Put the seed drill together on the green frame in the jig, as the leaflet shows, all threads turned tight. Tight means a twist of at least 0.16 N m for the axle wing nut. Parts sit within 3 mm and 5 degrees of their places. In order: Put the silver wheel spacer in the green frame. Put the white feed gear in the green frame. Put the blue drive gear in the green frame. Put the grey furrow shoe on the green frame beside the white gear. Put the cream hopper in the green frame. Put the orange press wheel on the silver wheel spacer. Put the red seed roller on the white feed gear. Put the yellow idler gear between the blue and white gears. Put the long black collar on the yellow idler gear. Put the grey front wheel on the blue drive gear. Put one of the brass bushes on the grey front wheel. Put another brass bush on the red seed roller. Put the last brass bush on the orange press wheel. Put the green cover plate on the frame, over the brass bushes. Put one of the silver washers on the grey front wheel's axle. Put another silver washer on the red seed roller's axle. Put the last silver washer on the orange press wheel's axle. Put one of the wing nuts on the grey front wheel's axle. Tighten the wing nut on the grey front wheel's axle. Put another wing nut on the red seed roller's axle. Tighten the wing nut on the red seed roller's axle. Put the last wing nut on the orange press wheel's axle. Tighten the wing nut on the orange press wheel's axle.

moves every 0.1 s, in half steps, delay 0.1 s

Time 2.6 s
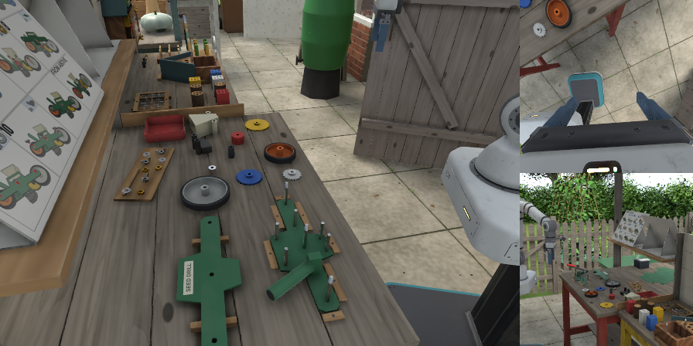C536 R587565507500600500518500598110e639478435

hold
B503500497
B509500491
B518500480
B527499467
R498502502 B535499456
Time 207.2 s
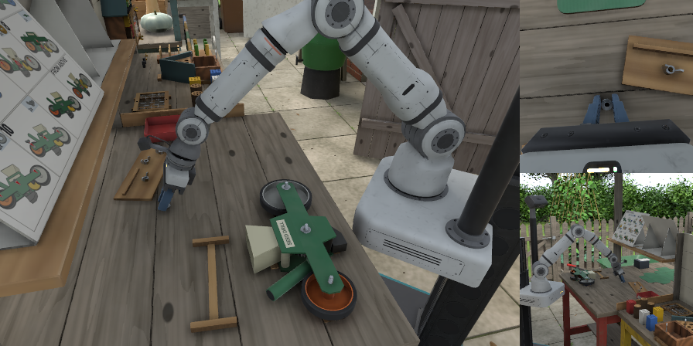C536 R440638414458590491479500598020e536526428

hold
hold
R500500500501500496500
R502498500502500489500
R504498501504500481500
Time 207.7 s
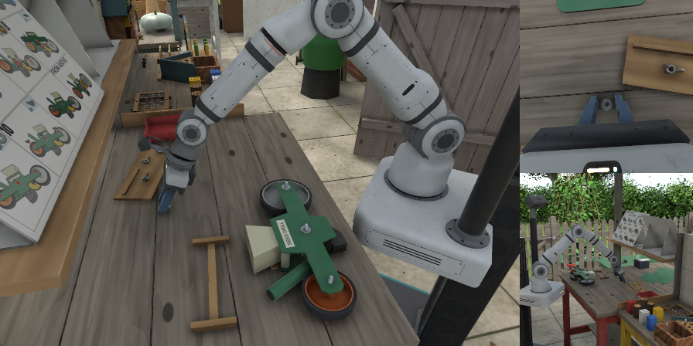C536 R440639414459591491479500598031e535526428

R504498501505500473500
R506500501506500468500
R506502501507500466500
R507502503508500468500
R507502503506500472500
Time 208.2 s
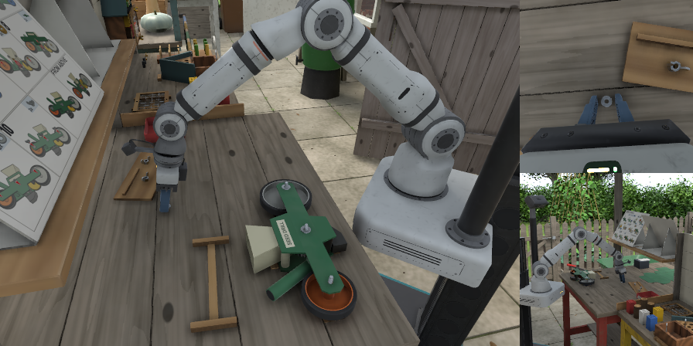C536 R441639415482598496479500598031e530532426

R506502501504500481500
R504500499503500487500
R502500500502500491500
R500500500501500494500
hold
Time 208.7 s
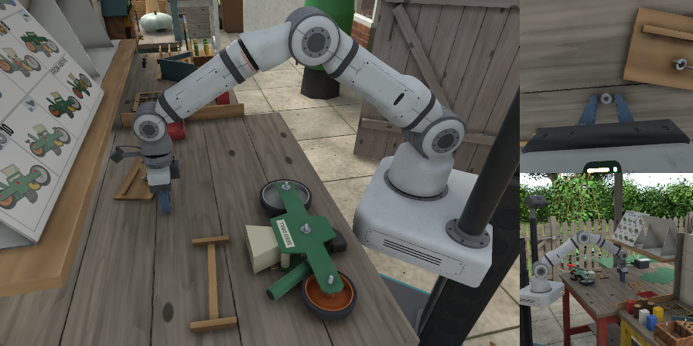C536 R442639415499600500479499598031e525539425

hold
hold
R500504500
R500508500
hold
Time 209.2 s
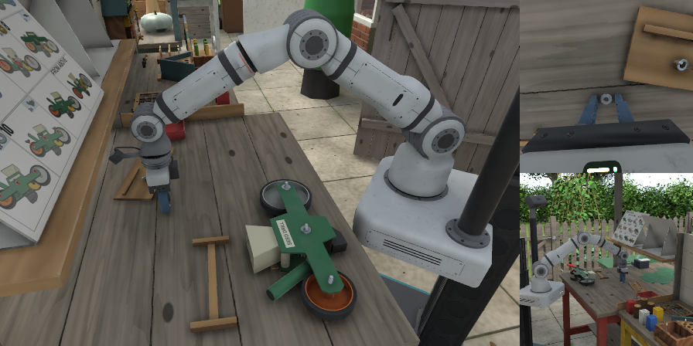C536 R442640415501600500479500598031e525540425

hold
R500504500500500500468
hold
hold
hold
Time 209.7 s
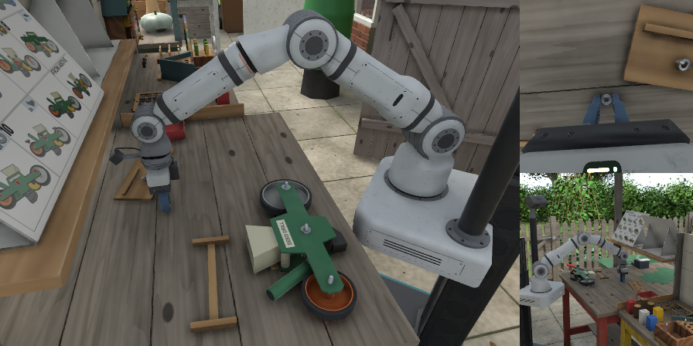C536 R442640415501600500479500598021e525540425

hold
hold
R502488502
R506470501
R515440503
R525418501
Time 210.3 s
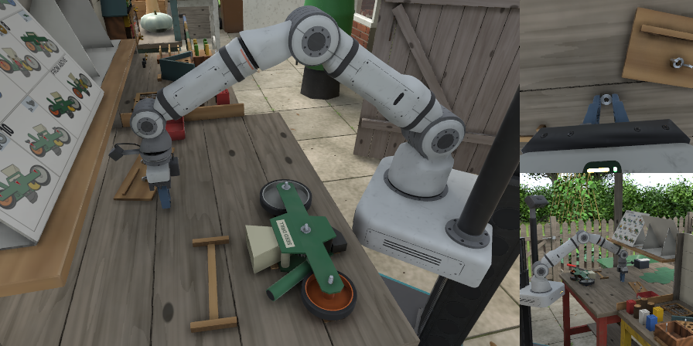C536 R443636415501600500479500598020e526538426

R539410492
R555420478
R569446457
R578470441
R580488432
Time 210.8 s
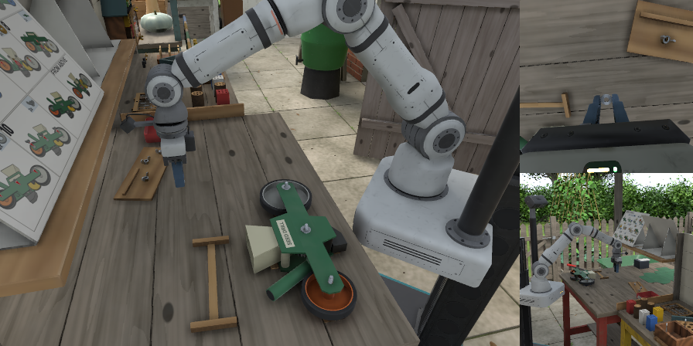C536 R457617409500600500479500598020e539523425

R582494430
R582496430
R581496428
R583496430
R582496430
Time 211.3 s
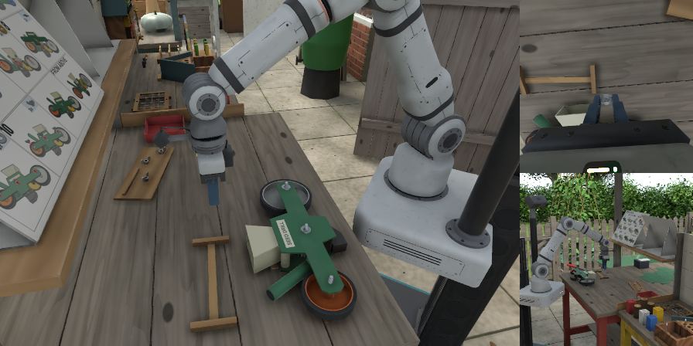C536 R478615391500600501479499598020e554513418

R582494430
R582494430
R582496430
R582496430
R581496428
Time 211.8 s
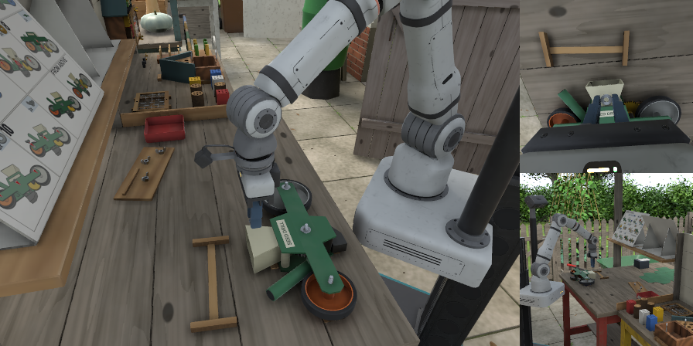C536 R500614372500600501479499598020e567507413

R581494428
R582496430
R580496432
R573496438
R564496446
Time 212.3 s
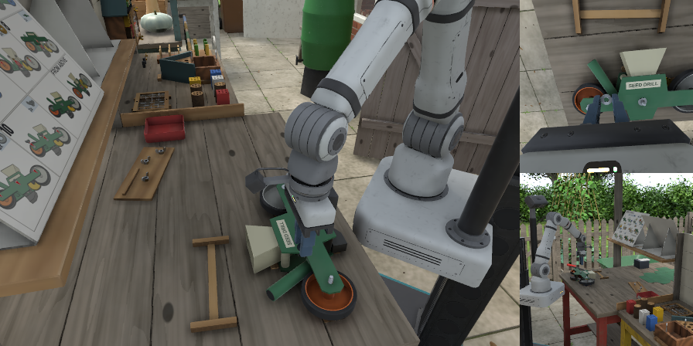C536 R522613354500600501479499598020e577504408

R549502459
R533506473
R516510487
R505510495
hold
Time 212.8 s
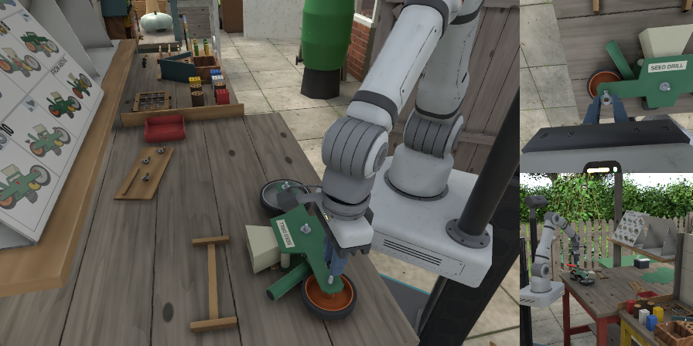C536 R532614346500600501479499598020e581504405

hold
hold
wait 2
R500512500
R502524500
R502530500
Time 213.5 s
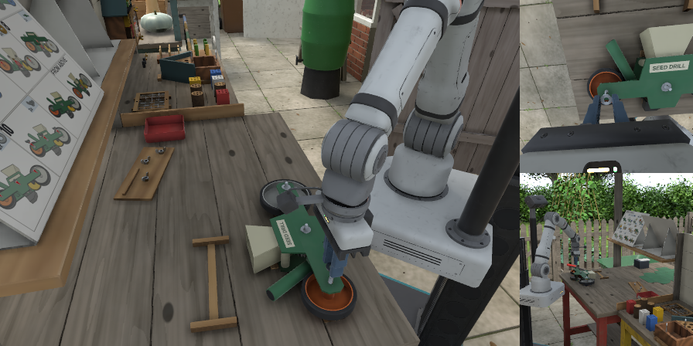C536 R532616346500600501479499598020e581505404

R502524500498500500500
R500518500
R500512500
R500506500
R500504500
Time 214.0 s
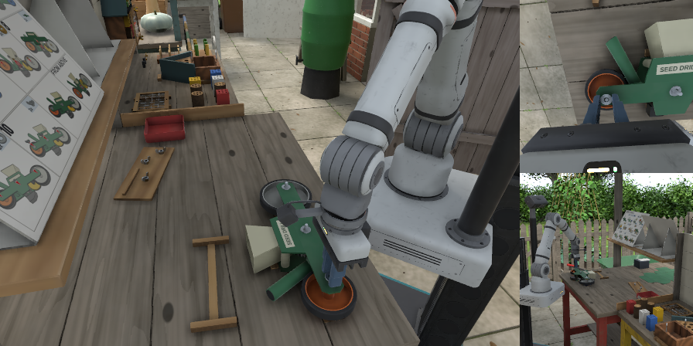C536 R532621346500600500479500598020e579506402

hold
hold
R500506500
R500512500
R500514500
R500512500
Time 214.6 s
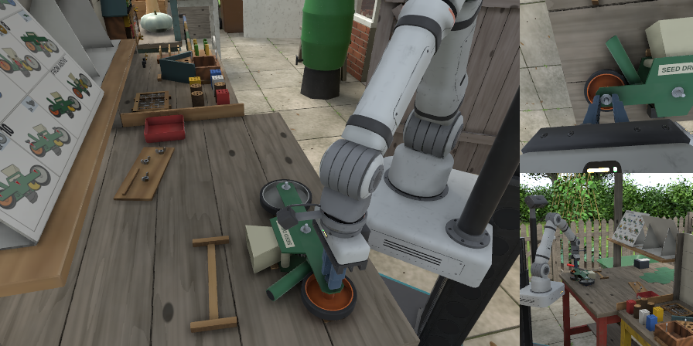C536 R532623346500600500479500598020e578506402

hold
hold
hold
R500500500500500500511
hold
hold
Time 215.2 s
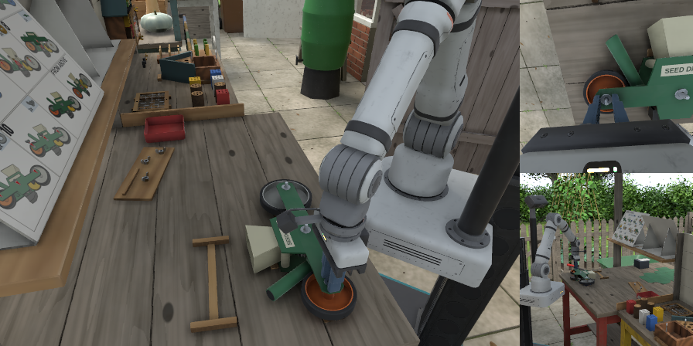C536 R532625346500600500479500598020e578507401

hold
hold
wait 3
R500484500
R498466502
R492460512500498502500
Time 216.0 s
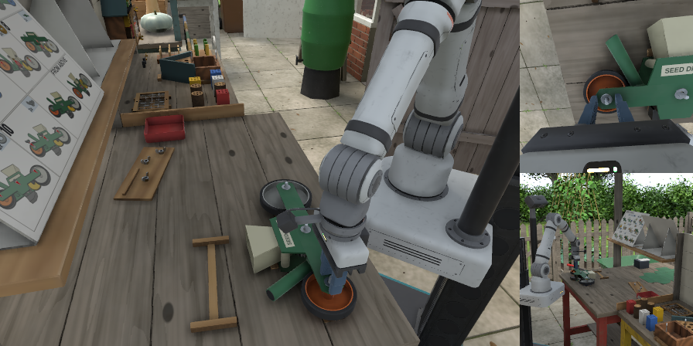C536 R532624346500600500479500598031e578506401

R483466524
R463480547500496500500
R445492569500494500500
R435498583500494502500
R432500588499494504500
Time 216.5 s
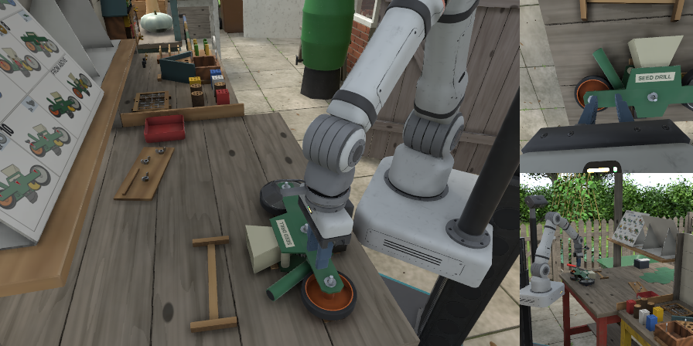C536 R524617355500600500476500597031e579504408

R431500590500494502500
R429500590500494502500
R428500588500492502500
R431500590501492504500
R429500590501494504500
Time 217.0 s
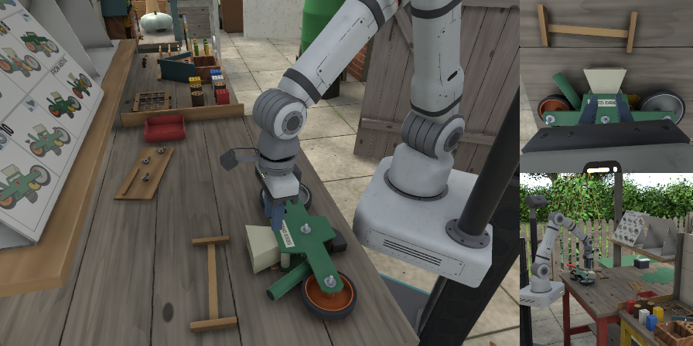C536 R506617378498600499470501595031e573504417

R429500590500494502500
R429500590500492502500
R428500588501492504500
R430500588501494504500
R431500590500494502500
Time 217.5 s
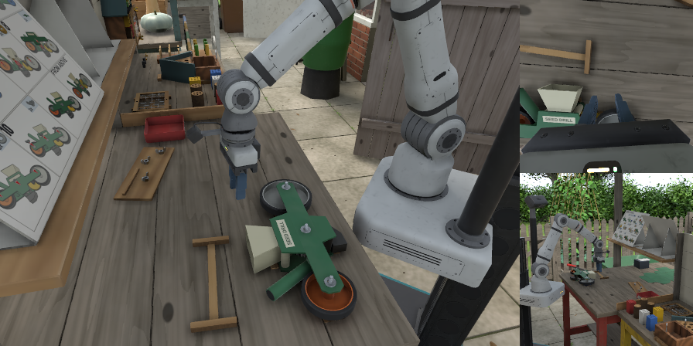C536 R487617402496600498464501593031e564506424

R431500590500492502500
R431500590500492502500
R430500588500494502500
R428500588500494502500
R431500590500494502500
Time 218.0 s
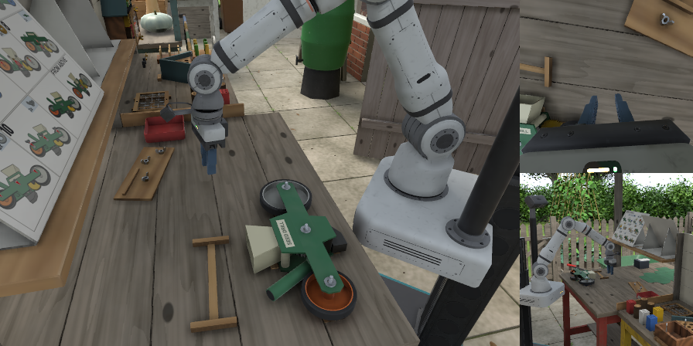C536 R468617426495600497458501591031e552512433

R431500590501494504500
R431500590501494504500
R430500588498492502500
R430500588498492502500
R430500588500494502500
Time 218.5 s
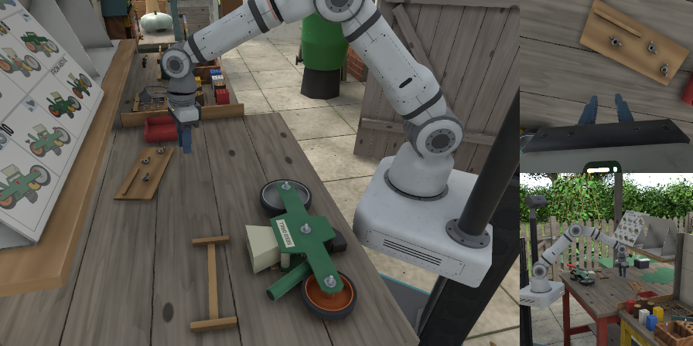C536 R449617450494600496452501588031e538523443

R430500588500494502500
R432504588500494502500
R438518576499494504500
R449532560501494504500
R467538536500496502500
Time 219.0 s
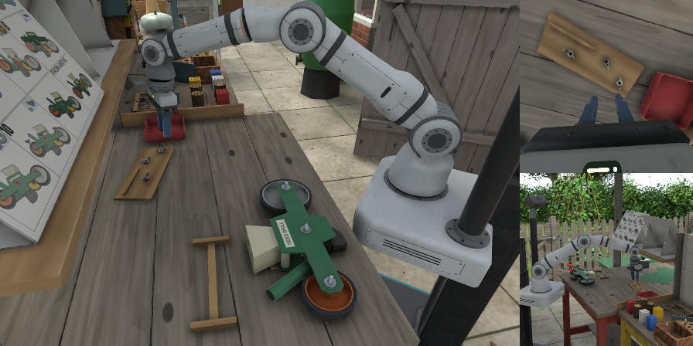C536 R431618472493600494447501585031e524542455

R483538516
R495528503
R498516498
R498508498
hold
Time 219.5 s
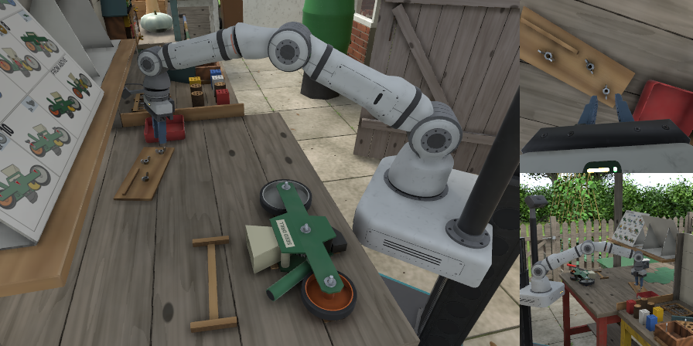C536 R426627477492600494445501584031e519552458

hold
hold
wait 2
R500508498500504500492
R500518498500508500500
R498530498500508500500
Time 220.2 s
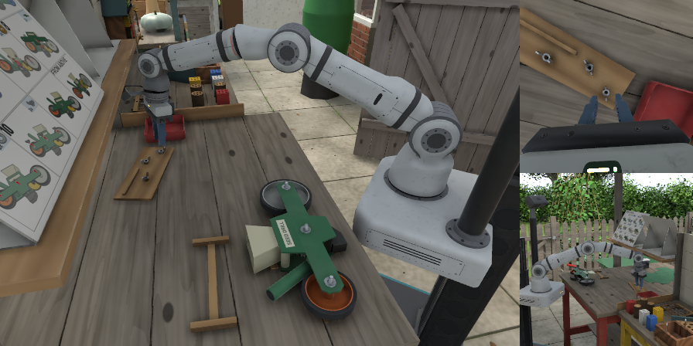C536 R426628477492600494447500585031e519553458

R498534498500508500500
R498532498
R498526498
R498518498
R498510498
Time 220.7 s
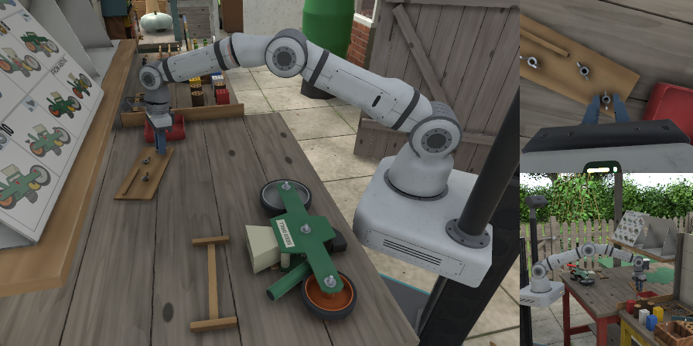C536 R425636476492600495451500587023e518556458

R500504500
hold
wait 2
R500498500500500500476
hold
hold
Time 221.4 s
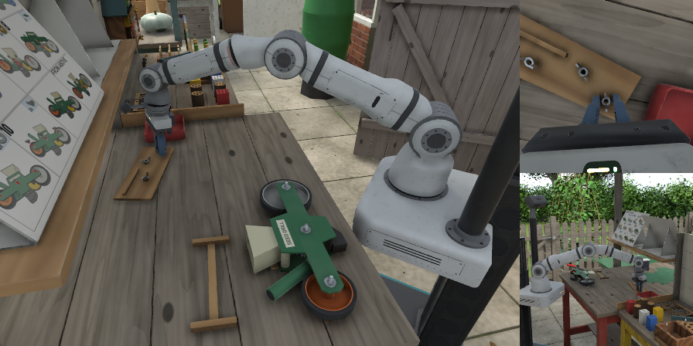C536 R425637476492600495451500587023e517557458

hold
hold
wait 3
R504484499
R508464500
R519434502
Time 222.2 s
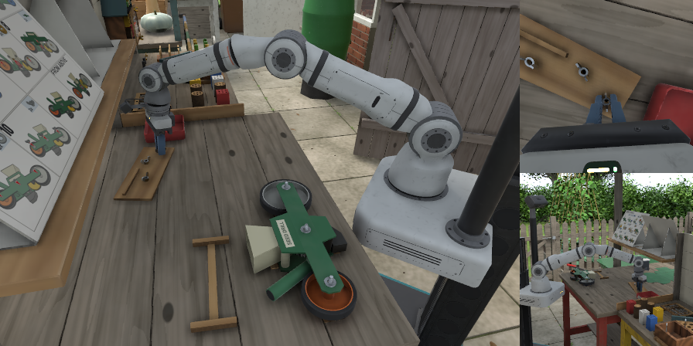C536 R425636476492600495451500587014e518556458

R531416502
R552416487500504500500
R571432467500506500500
R583460448500506500500
R589484439500508498500
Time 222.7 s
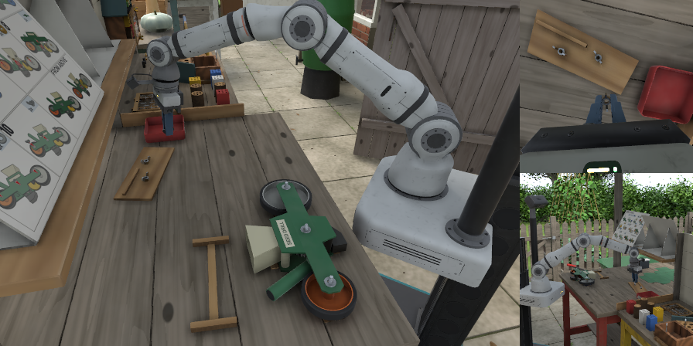C536 R436618474491599495453500588014e529536455

R591496434500508498500
R590496432500508498500
R592496432500508498500
R592496432500508498500
R592496432500508498500
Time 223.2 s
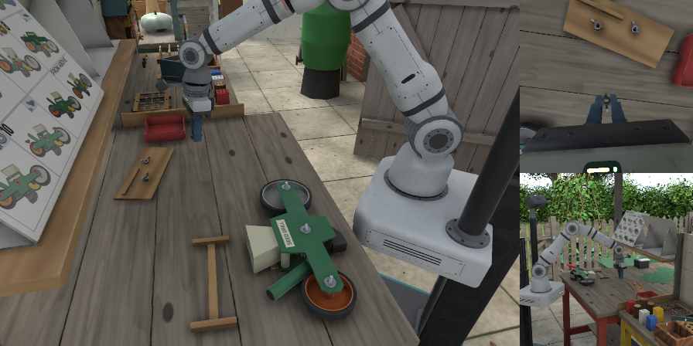C536 R460615457491599496460500591014e548516446

R590496432500508498500
R590496432500510500500
R590496432500510500500
R592494432500508498500
R590496432498508498500
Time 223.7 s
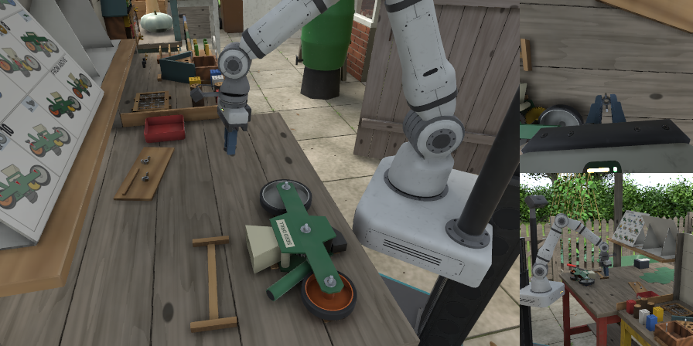C536 R484614439490599497467499595014e567504438

R590496432498508498500
R591496434500508498500
R583496438500508500500
R572498444500506500500
R553506460498504498500
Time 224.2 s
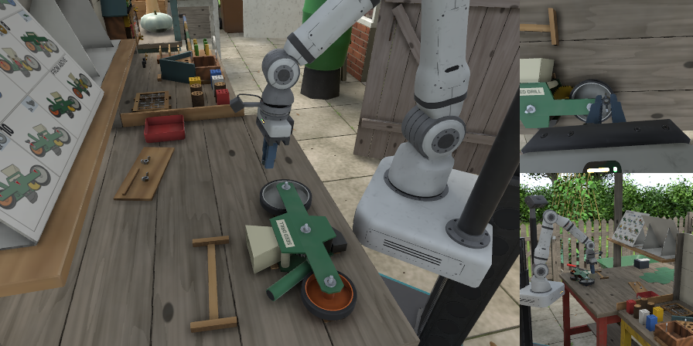C536 R508613421490599498475499597014e587498433

R534514475498504498500
R516516487
R507512494
hold
R500502500
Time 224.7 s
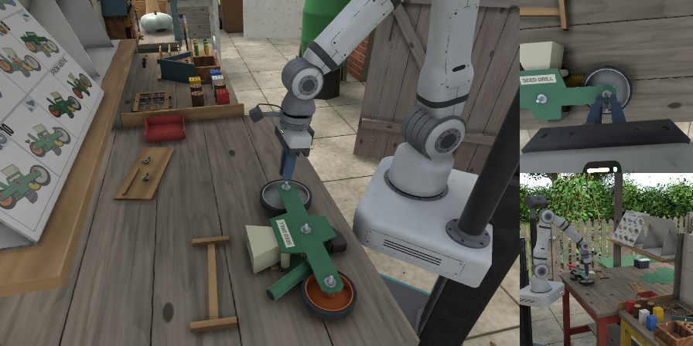C536 R517616415491600498477500597014e591497433

hold
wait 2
R500508502
R502516502
R502520502
R500516500
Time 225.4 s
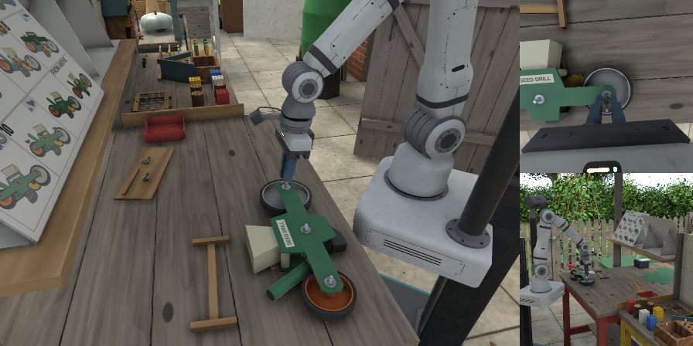C536 R517618415491600498477500597014e590497432

R500514500
R500512500
R500510500
R500508500
hold
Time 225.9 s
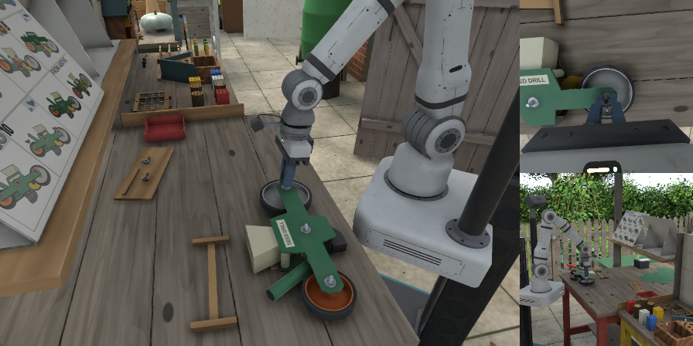C536 R517622415491600498477500597014e587498432

R500500500
hold
hold
R500500500500506500500
R500500500500512500500
R500500500500520500500
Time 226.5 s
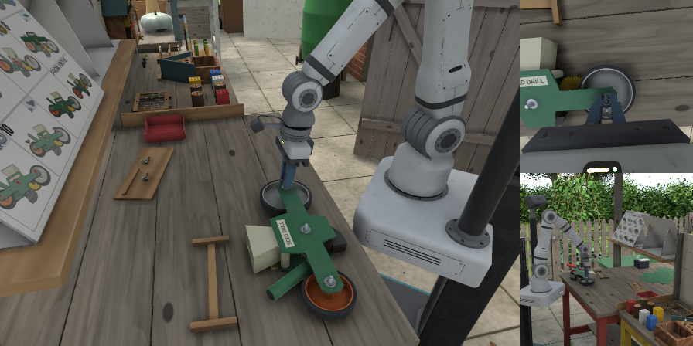C536 R517622415491600498480500598014e586498431

R500500500500528500500
R500500500500534500500
R500500500500536500500
R500500500500536500500
R500500500500536500500
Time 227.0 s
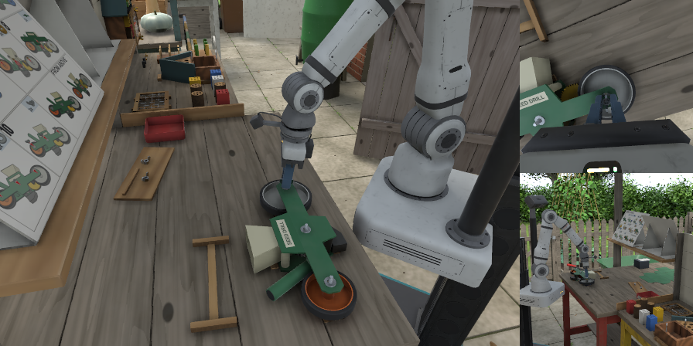C536 R517622415490600501508500600014e586498431

R500500500500536500500
R500500500500536500500
R500500500500532500500
R500500500500528500500
R500500500500522500500
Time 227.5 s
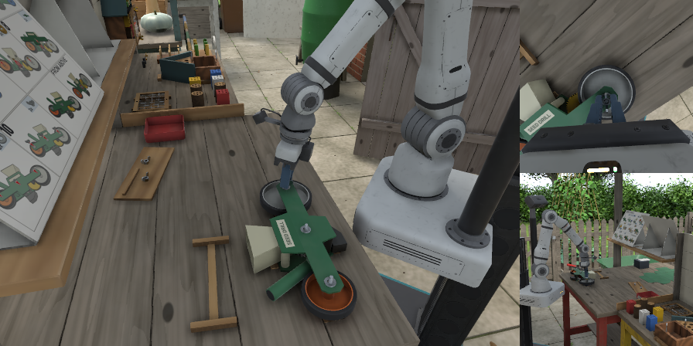C536 R517622416491600504539499592014e586498430

R500500500500514500500
R500500500500508500500
R500500500500506500528
hold
hold
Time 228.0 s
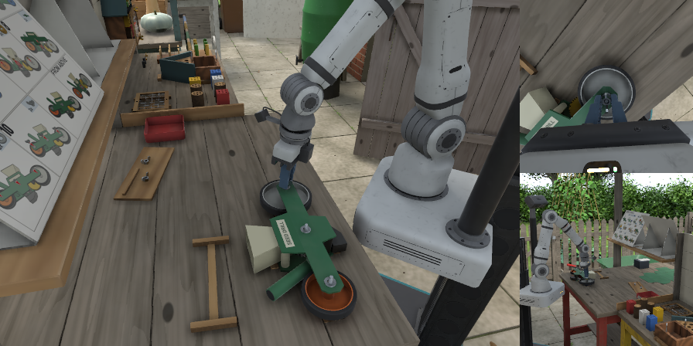C536 R517622416492600505548499588021e585498430

hold
hold
hold
hold
R500500498500496498500
R502500498497490496500
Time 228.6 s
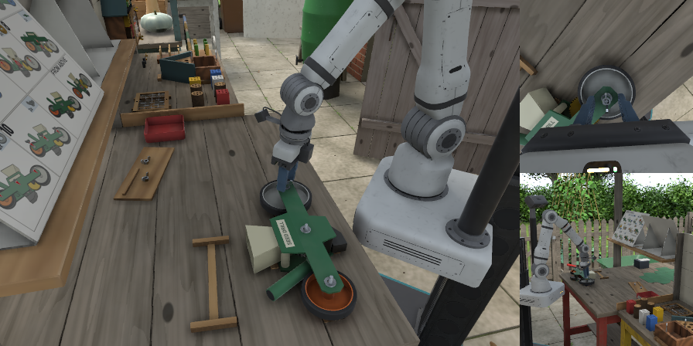C536 R517622416492600505548499588042e585498430

R502500500496484493500
R500500500496482489500
R500502500496484491500
R500502500496486493500
R502498500497492495500
